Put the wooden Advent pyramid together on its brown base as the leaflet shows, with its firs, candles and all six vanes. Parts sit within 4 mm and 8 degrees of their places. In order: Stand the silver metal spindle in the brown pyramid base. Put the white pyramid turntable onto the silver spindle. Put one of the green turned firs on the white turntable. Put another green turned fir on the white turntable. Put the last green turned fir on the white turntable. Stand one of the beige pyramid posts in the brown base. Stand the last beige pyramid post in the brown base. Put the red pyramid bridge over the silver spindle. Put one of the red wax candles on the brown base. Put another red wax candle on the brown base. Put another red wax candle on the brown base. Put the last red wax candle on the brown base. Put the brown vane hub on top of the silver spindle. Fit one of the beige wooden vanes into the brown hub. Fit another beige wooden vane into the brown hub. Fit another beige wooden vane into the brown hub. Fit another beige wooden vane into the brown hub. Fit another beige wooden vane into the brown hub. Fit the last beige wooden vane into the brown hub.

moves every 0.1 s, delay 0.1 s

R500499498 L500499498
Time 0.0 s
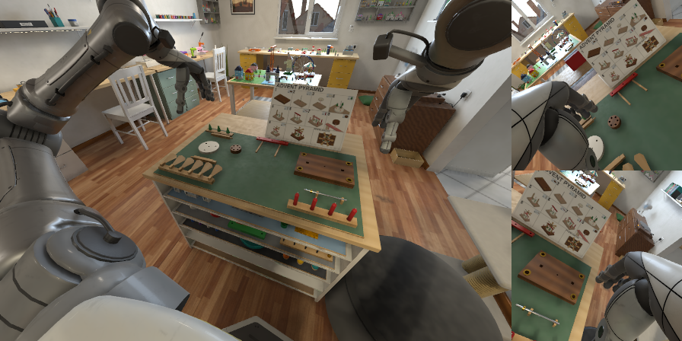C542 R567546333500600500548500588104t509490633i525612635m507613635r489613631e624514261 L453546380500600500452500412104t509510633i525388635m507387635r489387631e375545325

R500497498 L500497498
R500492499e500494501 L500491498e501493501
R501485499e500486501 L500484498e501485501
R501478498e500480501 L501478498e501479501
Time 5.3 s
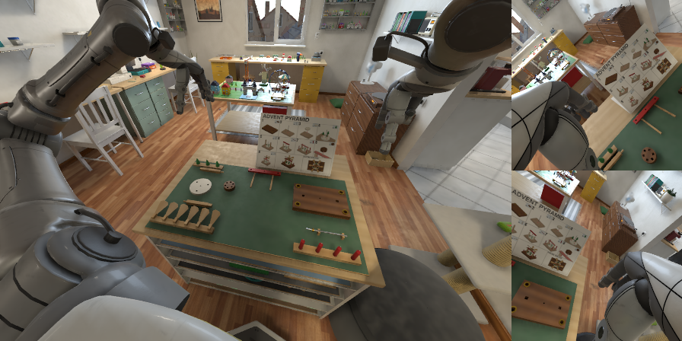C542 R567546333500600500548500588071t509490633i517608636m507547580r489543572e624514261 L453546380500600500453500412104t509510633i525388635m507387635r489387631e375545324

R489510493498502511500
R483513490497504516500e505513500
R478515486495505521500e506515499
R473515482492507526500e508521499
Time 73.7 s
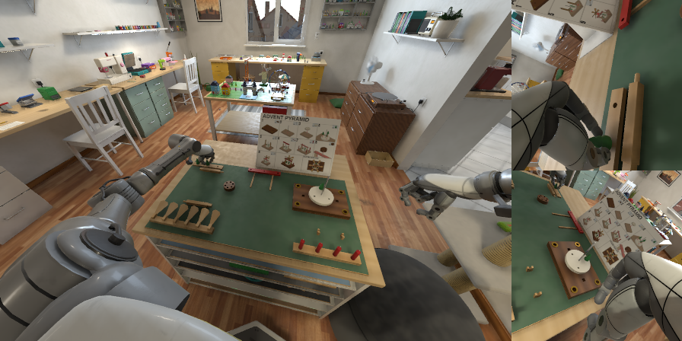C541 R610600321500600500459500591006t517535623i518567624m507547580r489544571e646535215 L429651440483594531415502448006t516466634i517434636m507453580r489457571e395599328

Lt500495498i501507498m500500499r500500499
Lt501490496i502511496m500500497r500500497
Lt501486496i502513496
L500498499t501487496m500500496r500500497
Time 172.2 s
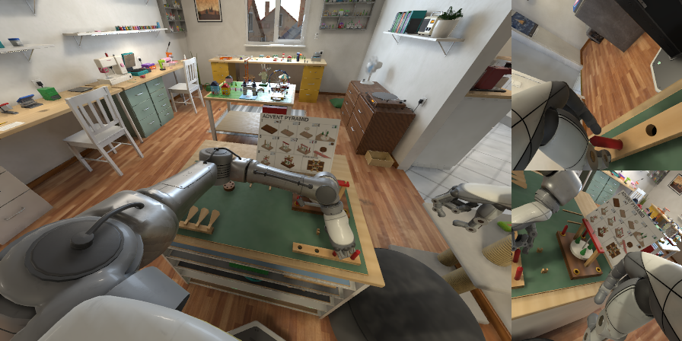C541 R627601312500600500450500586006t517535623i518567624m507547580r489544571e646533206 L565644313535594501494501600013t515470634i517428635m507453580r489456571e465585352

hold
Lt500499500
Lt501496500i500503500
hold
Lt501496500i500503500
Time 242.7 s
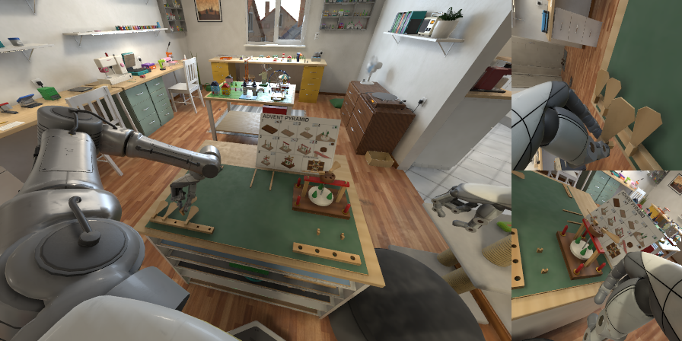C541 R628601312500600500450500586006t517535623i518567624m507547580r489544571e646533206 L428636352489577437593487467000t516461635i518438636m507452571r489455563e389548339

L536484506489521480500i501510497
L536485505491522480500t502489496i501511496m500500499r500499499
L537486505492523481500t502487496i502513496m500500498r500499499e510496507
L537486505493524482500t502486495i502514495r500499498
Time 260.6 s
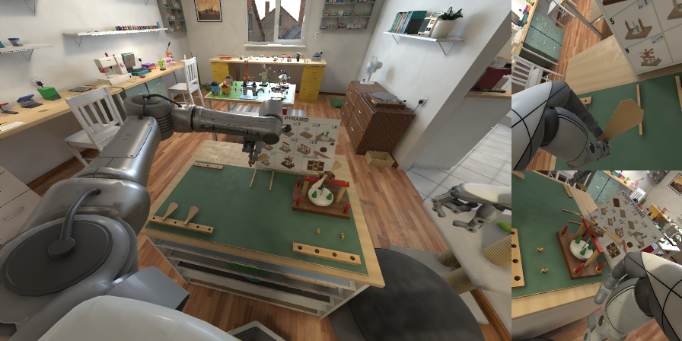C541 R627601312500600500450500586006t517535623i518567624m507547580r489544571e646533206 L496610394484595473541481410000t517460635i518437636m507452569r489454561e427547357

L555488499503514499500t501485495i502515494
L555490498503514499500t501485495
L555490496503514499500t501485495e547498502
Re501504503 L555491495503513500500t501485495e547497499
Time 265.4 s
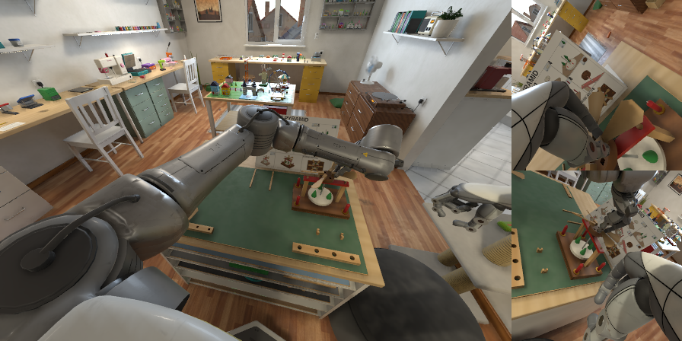C541 R627601312500600500450500586006t517535623i518567624m507547580r489544571e645533206 L577612373472596502480496402000t517460635i517437636m507452570r489455563e496552347

L498499499t500492497
Lt500492497
Lt500494498i501506498
Lt500498500i500502500
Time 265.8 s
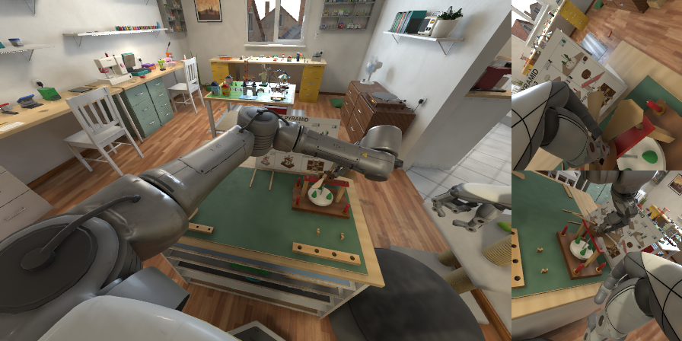C541 R627601312500600500450500586006t517535623i518567624m507547580r489544571e646533206 L577612373472596502480496402000t517460635i517437636m507452570r489455563e496552347

Lt500500501i500499500
Lt500501500
Li500499500
Lt500501500i500499500
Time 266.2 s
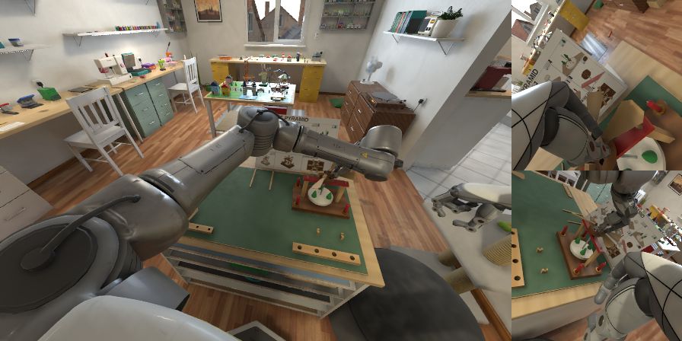C541 R627601312500600500450500586006t517535623i518567624m507547580r489544571e646533206 L577612373472596502480496402002t516462636i517435636m507452570r489455563e496552347

Lt499503500i499497500
Lt499507499i499494499m500500502r500501502
Lt499506499i499495500m500502504r500501505
Lt500503499i500498500m500501503r500501506
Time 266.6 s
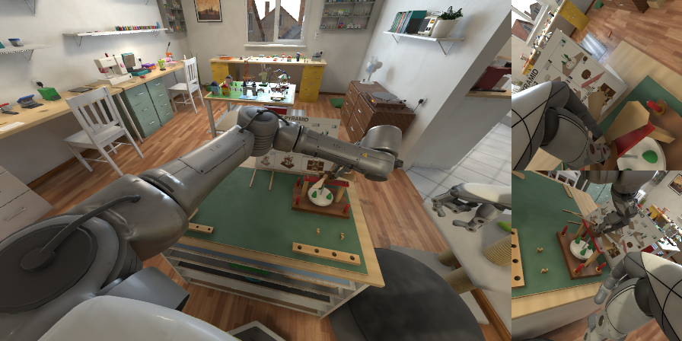C541 R627601312500600500450500586006t517535623i518567624m507547580r489544571e646533206 L577612373472596502480496402007t516465635i516432636m507452571r489455563e496552347

L499498500i500501500m500502505r500501505
L499492500r500501503
L496485499m499501504r500500502
L482480496499502499500
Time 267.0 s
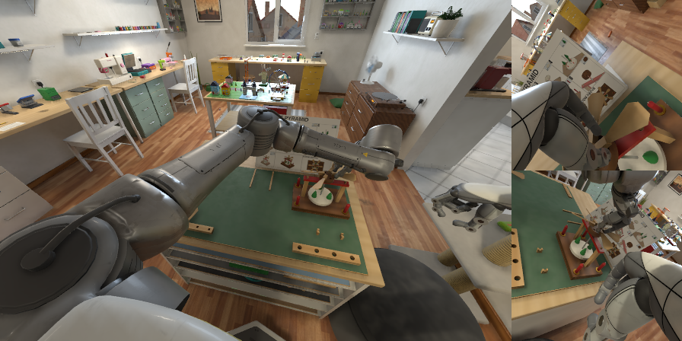C541 R627601312500600500450500586006t517535623i518567624m507547580r489544571e646533206 L577611373472596502480496402009t516468634i516430635m507454576r489457570e496552347

L467479494497504498500m500499502r500500501
L453486492495508497500m500499502e447491522
L446495491493511496500e437497521
L444501491491513495500e431500517
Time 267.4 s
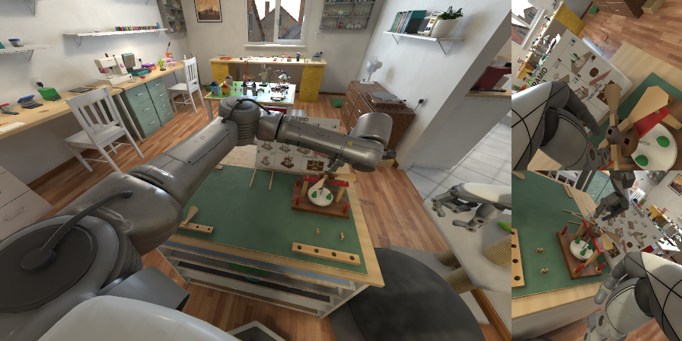C541 R627601312500600500450500586006t517535623i518567624m507547580r489544571e645533206 L565604371475597501473494404009t516468634i516431635m507454579r489457571e481547354

L444504491490514495500m500499501e428504512
L444506490490515494500e426506507
L444508490489515494500
L444509491489515494500
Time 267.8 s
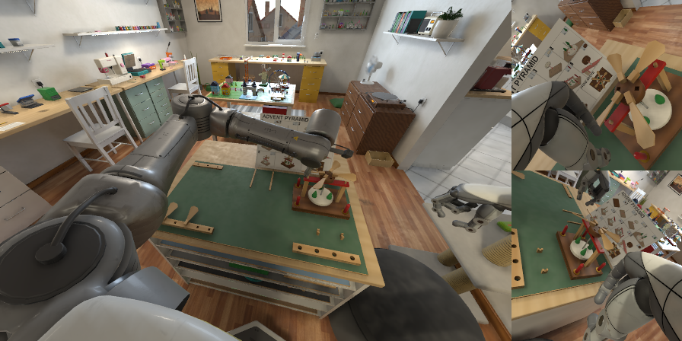C541 R627601312500600500450500586006t517535623i518567624m507547580r489544571e646533206 L543606367483598494453486413010t516468634i516431635m507453580r489457571e450549360

L444511491489515494500
L445511491490515494500
L445512491490516494500
L446512491490516494500
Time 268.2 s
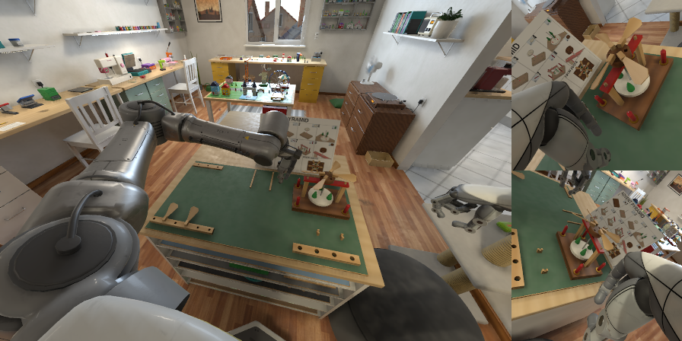C541 R627601312500600500450500586006t517535623i518567624m507547580r489544571e646534206 L521611363488598483434480428010t516468634i516431635m507453580r489457571e419551355

L446513491490515493500
L446514491490515493500
L446515492490515494500
L447515492490515494500
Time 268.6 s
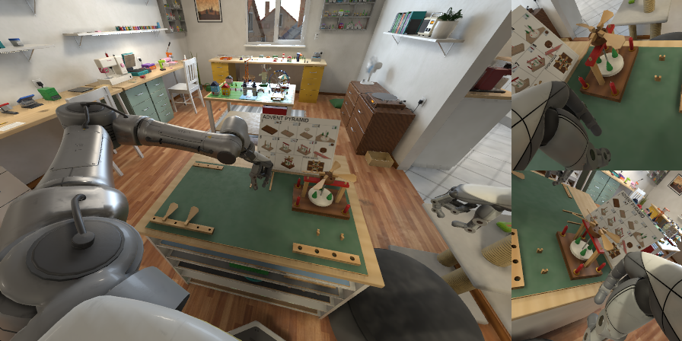C541 R628601312500600500450500586006t517535623i518567624m507547580r489544571e646534206 L498616360492596472417478448010t516468634i516431635m507453580r489457571e395547343

L447515492490515494500
L447516492490515494500
L448516491490515494500
L449517491490515494500
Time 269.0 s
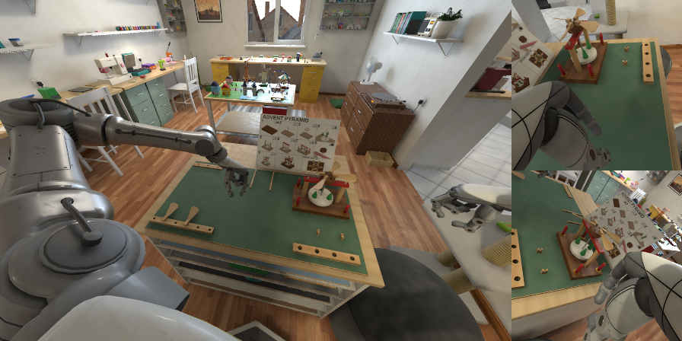C541 R628601313500600500450500586006t517535623i518567624m507547580r489544571e646534206 L476623356493592461406480471010t516468634i516431635m507453580r489457571e382542332

L449517491490516493500
L449518492490516493500
L449519491490515494500
L450521491490515495500e500514501
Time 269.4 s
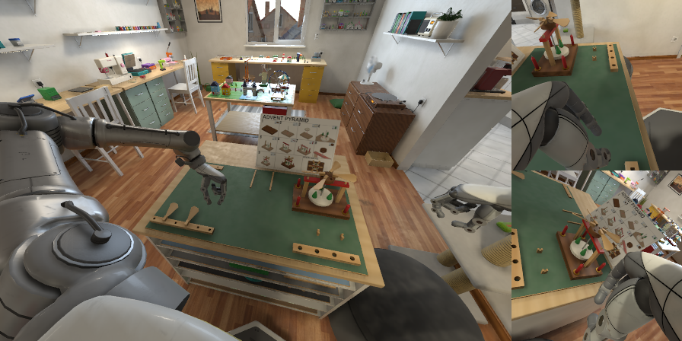C541 R628601313500600500450500586006t517535623i518567624m507547580r489544571e647534206 L455630352492587451401488495010t516468634i516431635m507453580r489457571e377543327

L451522491491515495500e503517505
L454523492493512496500e502517504
L459524492494508497500e501516501
L474522494e503515505
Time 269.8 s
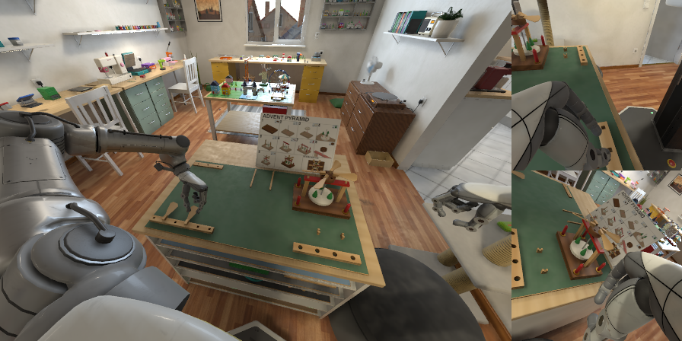C541 R628600312500600500450500586006t517535623i518567624m507547580r489544571e647533206 L434639349488581443401497516010t516468634i516431635m507453580r489457571e376547327

L489517497499502500500e503513503
L497509499e502508505
hold
hold
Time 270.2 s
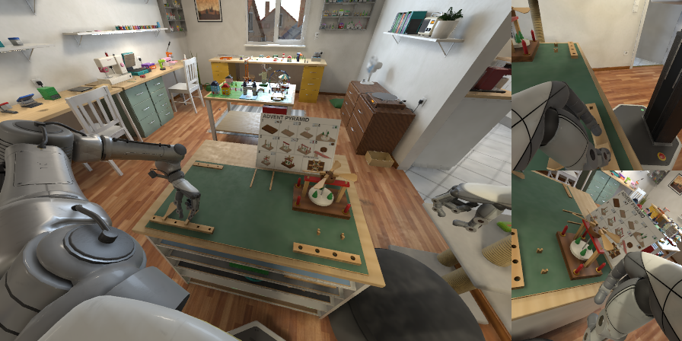C541 R628600312500600500450500586006t517535623i518567624m507547580r489544571e647533206 L427646348487579441402499519010t516468634i516431635m507453580r489457571e377552328

hold
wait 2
L501499498
L502499498
hold
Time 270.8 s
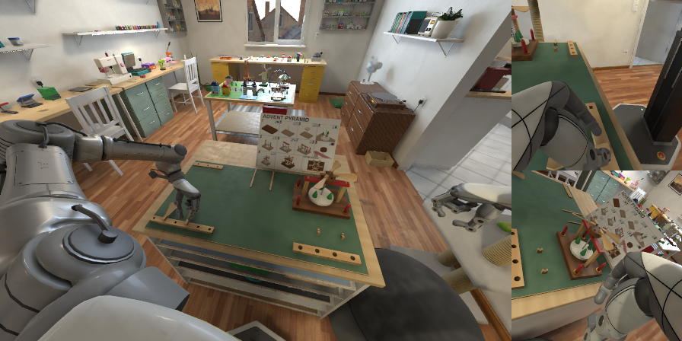C541 R628601312500600500450500586006t517535623i518567624m507547580r489544571e647533206 L427646347487579441402498520010t516468634i516431635m507453580r489457571e377551328

hold
hold
L499505498499500501500
L499510497
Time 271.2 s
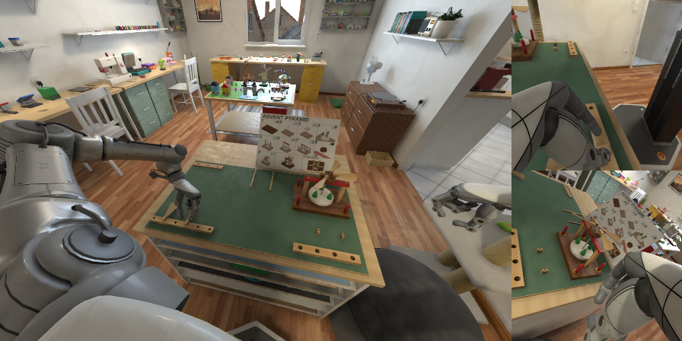C541 R628601313500600500450500586006t517535623i518567624m507547580r489544571e647534206 L427646347487579441402498520010t516468634i516431635m507453580r489457571e377552328

L499512498
L500512499
L500507499500500500500
hold
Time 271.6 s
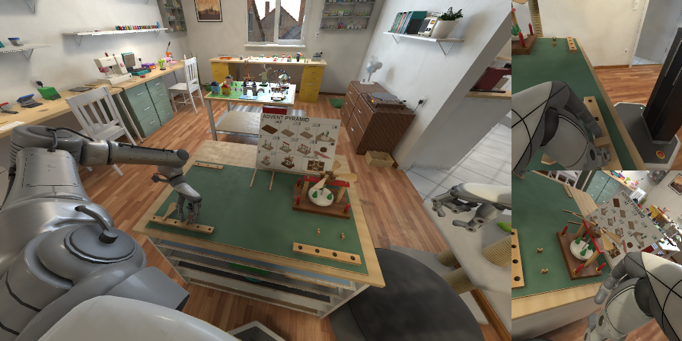C541 R628601313500600500450500586006t517535623i518567624m507547580r489544571e647534206 L427651347486578440402498519010t516468634i516431635m507453580r489457571e378555329

hold
Lt500499500i500501500
Lt501496500i501504500
hold
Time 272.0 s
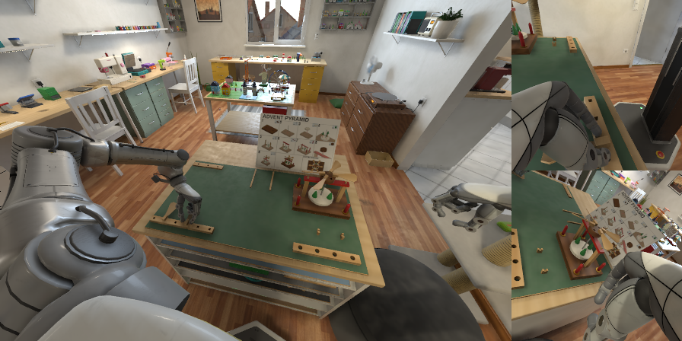C541 R628601313500600500450500586006t517535623i518567624m507547580r489544571e647534206 L427651347486578440402498519009t516467634i516431635m507453580r489457571e378556329

Lt501495500i500505500
Lt501495500i500504500
Lt501495500i500505500
Lt501495500i500500499
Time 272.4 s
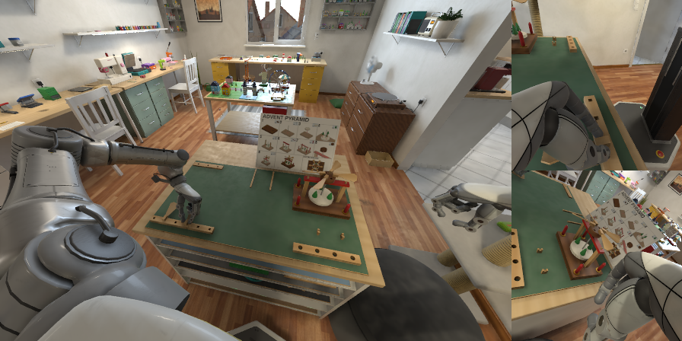C541 R628601313500600500450500586006t517535623i518567624m507547580r489544571e647534206 L427651347486579440402497519003t516464635i517436636m507453580r489457571e378555329

Lt501494500i500499500
Lt501495499i501505499
Lt501491496i502512497m500500497r500500497
Lt501487495i503518494
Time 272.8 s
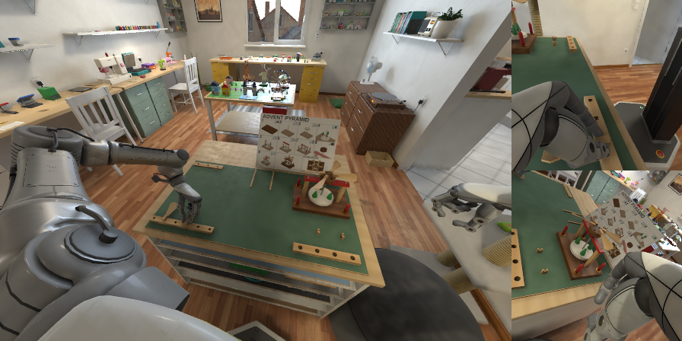C541 R628601313500600500450500586006t517535623i518567624m507547580r489544571e647534206 L427651347486579440402497520001t517461635i517436636m507453580r489457571e378555329

Lt501486495m500500496r500500497
L500499499t501485495i502515495m500500497r500500497
L500493499t501485495i502514495m500500497r500500497
L500486499t501487496i502512496m500500497r500500497
